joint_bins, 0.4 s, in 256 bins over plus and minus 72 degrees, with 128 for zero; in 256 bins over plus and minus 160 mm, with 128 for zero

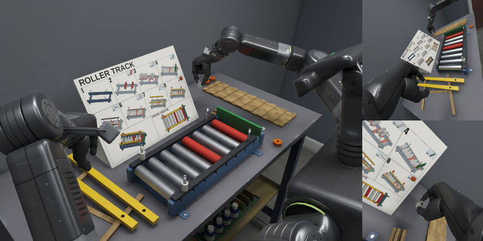R joints 119 38 -90 72 77 -73 37, 693 -236 138, 0 0 -100, 100 -1 0, 4, tips 16 35 124, 15 62 125, 7 45 64, -10 42 57, -22 41 52. L joints 145 76 -90 86 125 -91 -27, 449 392 282, 11 -13 -99, -63 76 -17, 12, tips 15 -27 124, 15 -66 125, 7 -43 74, -10 -40 66, -21 -39 59. Torso joints 144. Base. Camera 1 607 693, 57 -60 -56, -72 -70 2

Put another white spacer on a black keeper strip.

137 130 129 158 128 115 155 0 128 128 128 128 128 128 128 128 128 128 128 128 128 128 128 128 128 128 128 128 128 128 33 128 128 128 128 128 128 128 128 128 128 128 128 128 128 128 127 128 128 128
